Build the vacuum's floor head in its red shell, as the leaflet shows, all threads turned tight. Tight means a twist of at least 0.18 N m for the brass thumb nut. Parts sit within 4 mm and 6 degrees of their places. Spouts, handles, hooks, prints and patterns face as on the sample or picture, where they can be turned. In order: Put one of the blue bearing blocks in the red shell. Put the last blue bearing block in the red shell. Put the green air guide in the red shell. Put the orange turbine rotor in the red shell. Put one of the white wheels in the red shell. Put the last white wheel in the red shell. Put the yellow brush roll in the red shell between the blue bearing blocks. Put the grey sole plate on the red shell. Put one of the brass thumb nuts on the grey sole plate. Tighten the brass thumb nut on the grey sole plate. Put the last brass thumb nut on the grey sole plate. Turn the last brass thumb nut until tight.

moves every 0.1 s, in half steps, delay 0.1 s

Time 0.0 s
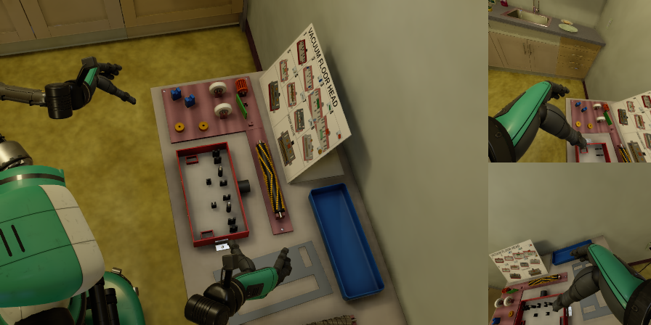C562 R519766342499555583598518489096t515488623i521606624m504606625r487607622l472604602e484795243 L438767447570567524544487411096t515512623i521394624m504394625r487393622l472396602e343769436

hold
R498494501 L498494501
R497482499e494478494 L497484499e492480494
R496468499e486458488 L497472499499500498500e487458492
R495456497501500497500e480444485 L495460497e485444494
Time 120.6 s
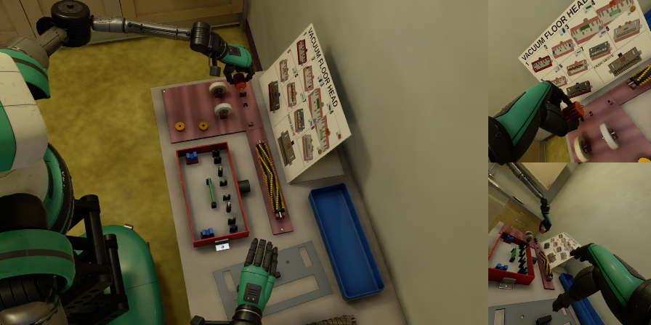C562 R519804345514577563517436575096t515488623i521606624m504606625r487607622l472604602e432789271 L510817488503600501403503478018t515476624i515431626m506455562r490457556l478459551e402758487

L485500391499500498500
L483500392
L484500394499502498500e510512492
L486500393e515514489
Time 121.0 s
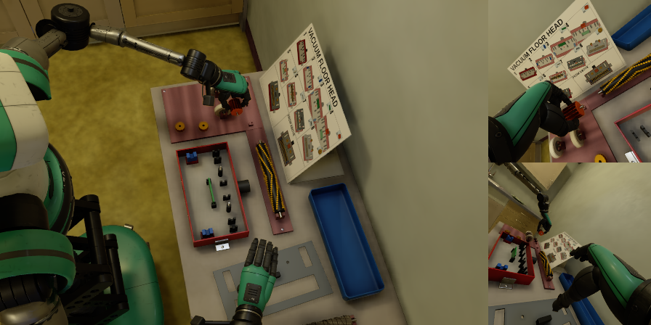C562 R519804345514577563517436575096t515488623i521606624m504606625r487607622l472604602e432789271 L507817465504600501403504478018t515476624i515431626m506455562r490457556l478459551e401760486

L486500393501500497500e522520484
L486500393e525524479
L485500391499500498500e529528474
L486500393e534528468
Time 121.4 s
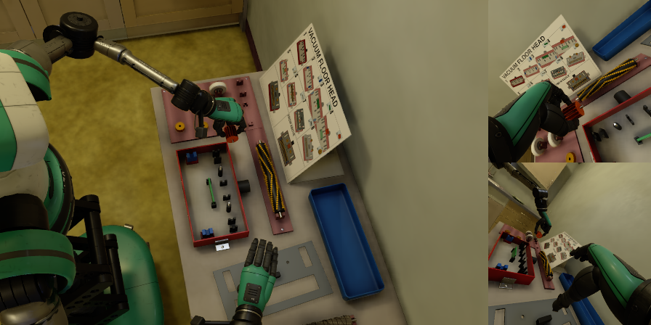C562 R519804345514577563517436575096t515488623i521606624m504606625r487607622l472604602e432789271 L505817441506600501403506478018t515476624i515431626m506455562r490457556l478459551e405764483

L484508394e537532465
L487524401501502497500
L488548413
L492562437499500498500
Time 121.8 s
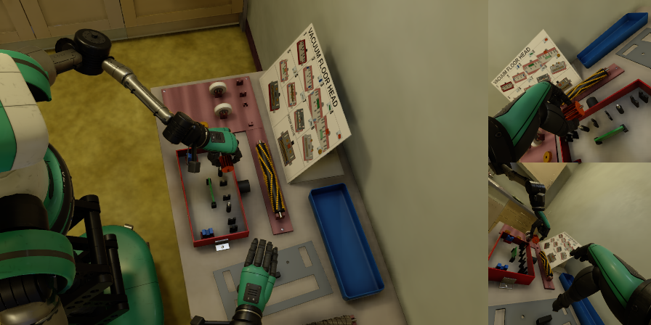C562 R519804345514577563517436575096t515488623i521606624m504606625r487607622l472604602e432789271 L502821419508600502403508479018t515476624i515431626m506455562r490457556l478459551e413771475

L496566470499500498500
L499556492
L498542501499500498500
L498524501
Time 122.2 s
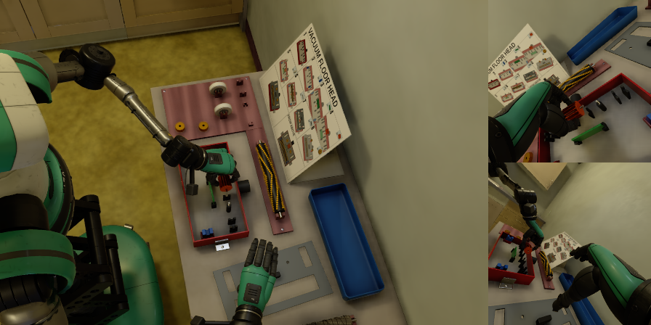C562 R519804345514577563517436575096t515488623i521606624m504606625r487607622l472604602e432789271 L501834413509600501403509479018t515476624i515431626m506455562r490457556l478459551e414778469

hold
L500500500
hold
L501500502
L501502502502500499500
L503506503502498499500
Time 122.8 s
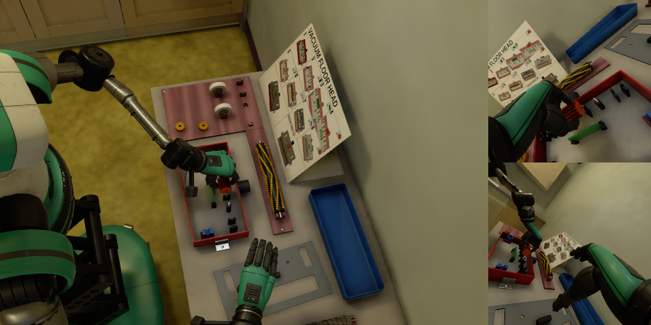C562 R519804345514577563517436575096t515488623i521606624m504606625r487607622l472604602e432789271 L501836413509600501403510479018t515476624i515431626m506455562r490457556l478459551e413779468

L503508503502498499500
L503506503e506496498
L501508502
L500510500
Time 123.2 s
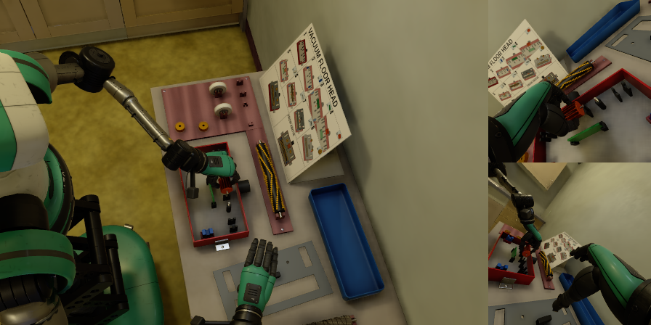C562 R519804345514577563517436575096t515488623i521606624m504606625r487607622l472604602e432789271 L502837414510599503403510479018t515476624i515431626m506455562r490457556l478459551e414779468

L500514500
L500514500
L500514500
L500512500
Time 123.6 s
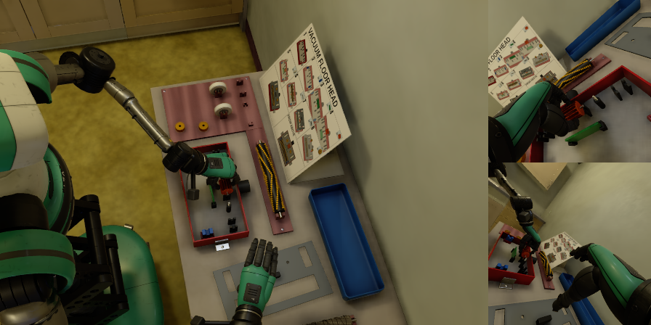C562 R519804345514577563517436575096t515488623i521606624m504606625r487607622l472604602e432789271 L502841414510599503403510479018t515476624i515431626m506455562r490457556l478459551e413780467

L500512500
L500514500
L500512500
hold
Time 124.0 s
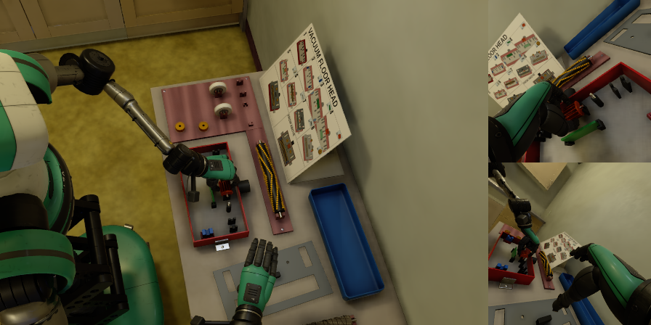C562 R519804345514577563517436575096t515488623i521606624m504606625r487607622l472604602e432789271 L502843414510599503403510479018t515476625i515431625m506455562r490457556l478459551e413781466

L500504500
hold
hold
hold
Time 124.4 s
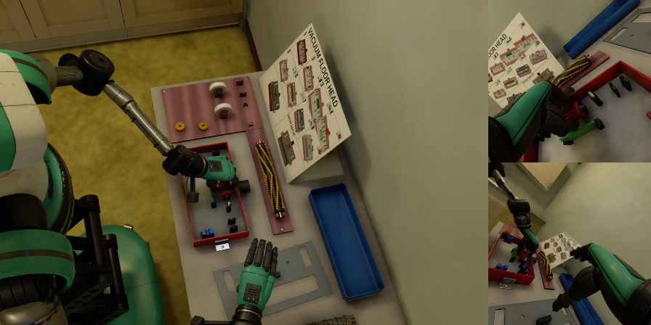C562 R519804345514577563517436575096t515488623i521606624m504606625r487607622l472604602e432789271 L501844414510599503403511479018t515476625i515432625m506455562r490457556l478459551e413781466

Lt501494499i501505499
Lt500499500i500501500
Lt500501500i500499500
Lt500502500i500498500
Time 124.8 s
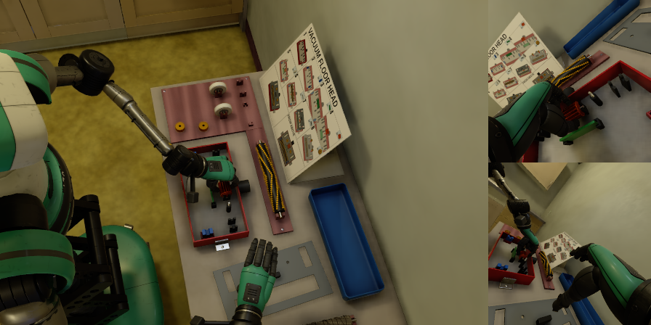C562 R519804345514577563517436575096t515488623i521606624m504606625r487607622l472604602e432789271 L501844414510599503403511479019t515477625i515432625m506455562r490457556l478459551e413781466

Lt500502500i500497500
Lt500503500i500496500
Lt500505500i500494500
Li500493500
Lt500506499i500492500
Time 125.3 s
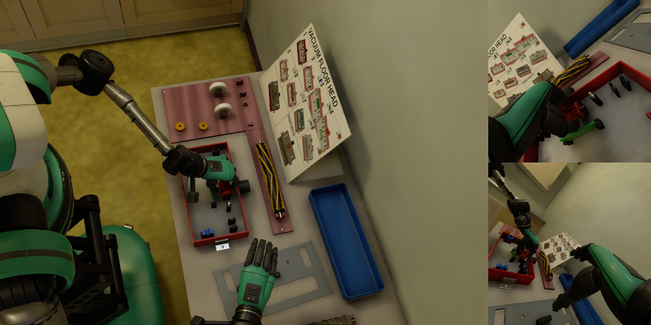C562 R519804345514577563517436575096t515488623i521606624m504606625r487607622l472604602e432789271 L501844414510599503403511479021t515479625i515431625m506455562r490457556l478459551e413781466

Li500492500
Lt500507500i500491501
Li500490501
Lt500508501i499489501
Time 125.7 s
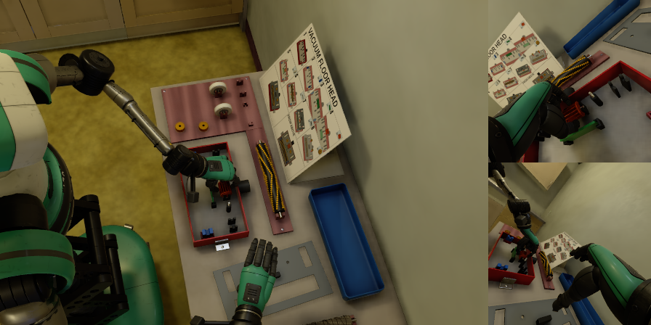C562 R519804345514577563517436575096t515488623i521606624m504606625r487607622l472604602e432789271 L501844414510599503403510479021t515479624i516431625m506455562r490457556l478459551e413781466

Lt500509501i499488501
Lt500510501
Li499487501
Lt500511501i499486501
